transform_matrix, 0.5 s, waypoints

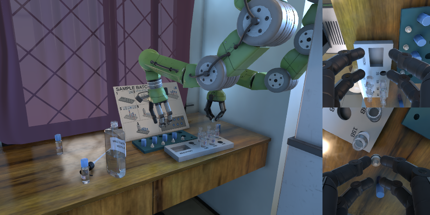R 483 -135 870, 1 -1 -100, 86 51 0, 11, tips 18 -14 146, 18 14 146, -18 12 146, -18 -12 146. L 418 220 920, -1 -21 -98, 100 -5 0, 34, tips 18 25 147, 18 -25 147, -18 -25 146, -18 25 146. Base. Camera -347 646 1206, 85 -47 -25, -48 -88 1
right matrix: -0.505 0.863 0.008 0.483 0.863 0.505 -0.007 -0.135 -0.010 0.003 -1.000 0.870; gripper: 0.011; thumb: 0.018 -0.014 0.146; index: 0.018 0.014 0.146; middle: -0.018 0.012 0.146; ring: -0.018 -0.012 0.146
left matrix: 0.050 0.999 -0.014 0.418 0.977 -0.052 -0.206 0.220 -0.206 -0.004 -0.978 0.920; gripper: 0.034; thumb: 0.018 0.025 0.147; index: 0.018 -0.025 0.147; middle: -0.018 -0.025 0.146; ring: -0.018 0.025 0.146
base: 0.000 0.000 0.000

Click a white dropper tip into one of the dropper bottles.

right matrix: -0.801 0.599 0.000 0.457 0.599 0.801 -0.001 -0.025 -0.001 -0.001 -1.000 0.893; gripper: 0.000; thumb: 0.018 -0.009 0.145; index: 0.018 0.007 0.144; middle: -0.018 0.008 0.144; ring: -0.018 -0.008 0.144
left matrix: 0.050 0.999 -0.013 0.418 0.977 -0.052 -0.206 0.220 -0.207 -0.003 -0.978 0.920; gripper: 0.033; thumb: 0.018 0.025 0.146; index: 0.018 -0.025 0.146; middle: -0.018 -0.025 0.147; ring: -0.018 0.024 0.146
